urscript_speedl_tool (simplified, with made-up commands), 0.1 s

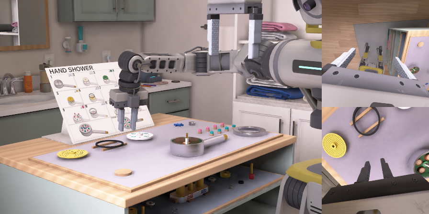R -108 336 1530, -8 99 15, 87 0 49, 30. L 144 65 999, 0 100 0, -54 0 84, 110. Base. Camera 442, 0 18 98, 100 0 0

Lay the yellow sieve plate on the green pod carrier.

right: speedl(in_tool([0.120, -0.195, 0.029, -0.03, 0.14, -0.36]), a=5)
right: rq_move(185)
left: speedl(in_tool([0.000, 0.000, 0.000, 0.00, 0.00, 0.00]), a=5)
left: rq_move(0)
set_base([0.000, 0.000, 0.00])
